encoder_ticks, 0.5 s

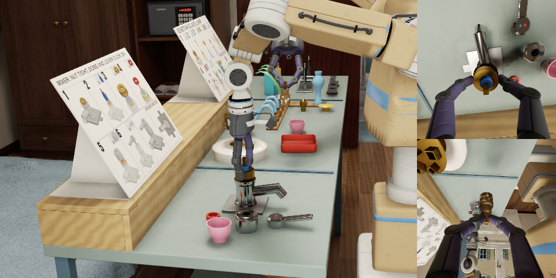R joints 128 52 -118 123 -43 29 -7, 339 -164 241, 0 58 -82, -100 0 0, 1, tips 0 -9 145, 0 9 146. L joints 111 10 -123 93 -59 19 76, 404 145 94, -2 0 -100, 12 99 0, 40, tips 0 27 146, 0 -29 146. Torso joints 538. Base. Camera 150 1428 589, 24 -92 -30, -97 -24 -5
3505,2645,708,3452,1560,2374,1970,1,0,-9,145,0,9,146,3307,2158,647,3108,1372,2261,2911,40,0,27,146,0,-29,146,538,0,0,2048

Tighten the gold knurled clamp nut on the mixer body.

3506,2645,709,3453,1559,2375,1973,0,0,21,127,0,-37,107,3344,2131,592,3127,1428,2279,2159,25,0,4,137,0,8,131,538,0,0,2048
